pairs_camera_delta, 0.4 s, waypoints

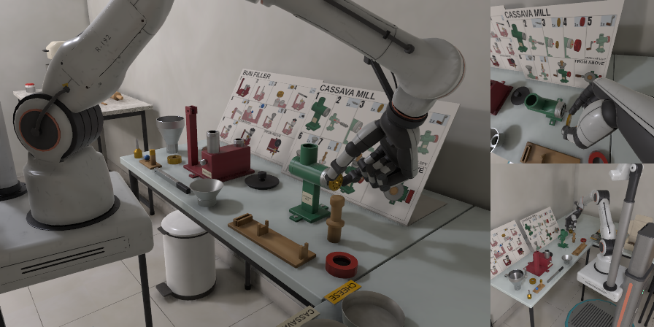R 202 27 797, -65 60 47, 70 23 68, 18, tips 21 40 176, 22 93 178, 9 64 89, -15 61 80, -31 59 72. Base. Camera 435, 0 -94 -35

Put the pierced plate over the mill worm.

position x=+15 y=+9 z=+21 rotation rx=-2.4 ry=-0.2 rz=+2.1 grip=-15 thumb thumb_x=+1 thumb_y=+12 thumb_z=-3 index index_x=+2 index_y=-11 index_z=-3 middle middle_x=+0 middle_y=+0 middle_z=+0 ring ring_x=+0 ring_y=+1 ring_z=+0 little little_x=+1 little_y=+0 little_z=+0 | base forward=+0 left=+0 turn_left=+0.0
